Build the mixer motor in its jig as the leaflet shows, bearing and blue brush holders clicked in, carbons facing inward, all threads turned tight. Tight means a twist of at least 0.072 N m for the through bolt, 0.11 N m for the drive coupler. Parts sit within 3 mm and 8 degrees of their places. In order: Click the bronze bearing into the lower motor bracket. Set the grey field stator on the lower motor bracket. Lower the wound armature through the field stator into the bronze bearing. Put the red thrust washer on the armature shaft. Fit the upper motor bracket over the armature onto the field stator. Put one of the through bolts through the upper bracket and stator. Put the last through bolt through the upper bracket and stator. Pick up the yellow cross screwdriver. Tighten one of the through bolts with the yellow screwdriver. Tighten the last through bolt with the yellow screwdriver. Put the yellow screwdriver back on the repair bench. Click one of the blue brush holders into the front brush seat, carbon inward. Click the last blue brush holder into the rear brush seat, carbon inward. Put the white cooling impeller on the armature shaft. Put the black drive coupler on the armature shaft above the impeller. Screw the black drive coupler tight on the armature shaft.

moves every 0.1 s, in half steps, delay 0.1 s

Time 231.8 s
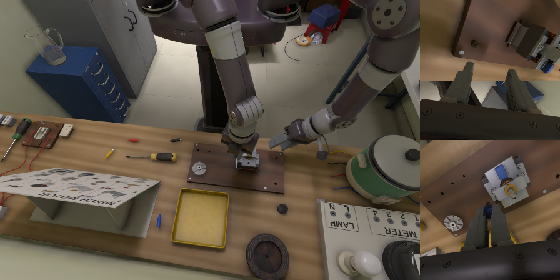C560 R518652322500600499592499460011e491544364 L551667340444583504417445487049e580550345

R541508480500458497500
R517528492501482499500
R503524500499494499500
hold
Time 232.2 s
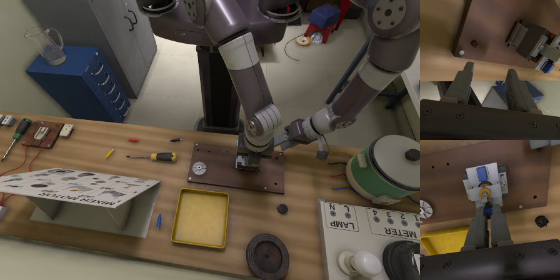C560 R526655318501600499599499487011e496554363 L551667340444583504417445486049e580550345

hold
hold
hold
R497502503
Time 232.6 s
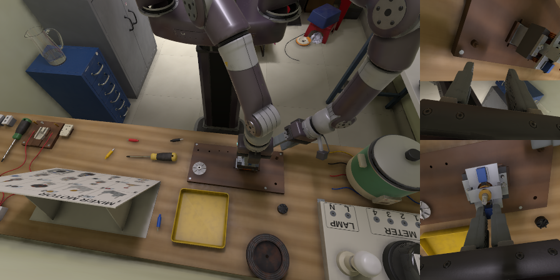C560 R526655318501600499599499487011e496553363 L551667340444583504417445487049e580550345

R497504503499502501500
R499504504
R499504504500500500500
R499504504
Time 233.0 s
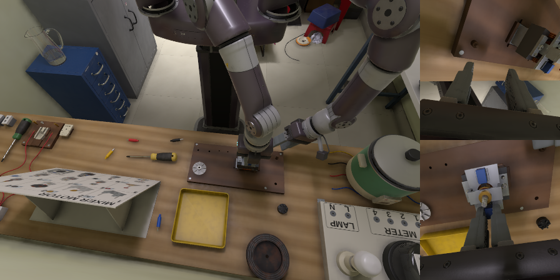C560 R526656318501600499599499486011e496555363 L551667340444583504417445487049e580550345

R497502506
hold
hold
hold
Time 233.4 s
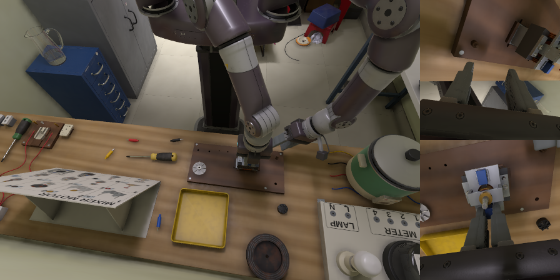C560 R526657318501600498599499486011e496554363 L551667340444583504417445487049e580550345

hold
R497500506
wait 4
R497502506
R497504506
R497508506
R499510504
R497514503
